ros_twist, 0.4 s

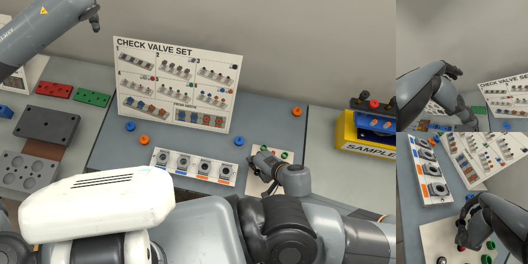R 290 -335 33, 0 0 -100, 96 27 0, 6, tips 18 29 107, 25 60 108, 6 44 69, -13 40 61. L 624 47 506, 0 0 -100, -100 0 0, 96, tips 17 13 122, 29 -106 123, 6 -107 125, -18 -107 121. Camera 24 -73 1032, 41 -9 -91, -21 -98 0

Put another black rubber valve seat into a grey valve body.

right_twist: {linear: {x: 0.062, y: 0.165, z: 0.046}, angular: {x: 0.00, y: -0.01, z: 0.62}}
right_gripper: {position: 0.000}
right_thumb: {thumb_x: 0.000, thumb_y: 0.000, thumb_z: 0.000}
right_index: {index_x: 0.000, index_y: 0.000, index_z: 0.000}
right_middle: {middle_x: 0.000, middle_y: 0.000, middle_z: -0.003}
right_ring: {ring_x: 0.000, ring_y: 0.001, ring_z: -0.004}
left_twist: {linear: {x: 0.000, y: 0.000, z: 0.000}, angular: {x: 0.00, y: 0.00, z: 0.00}}
left_gripper: {position: 0.096}
left_thumb: {thumb_x: 0.000, thumb_y: 0.000, thumb_z: 0.000}
left_index: {index_x: 0.000, index_y: 0.000, index_z: 0.000}
left_middle: {middle_x: 0.000, middle_y: 0.000, middle_z: 0.000}
left_ring: {ring_x: 0.000, ring_y: 0.000, ring_z: 0.000}
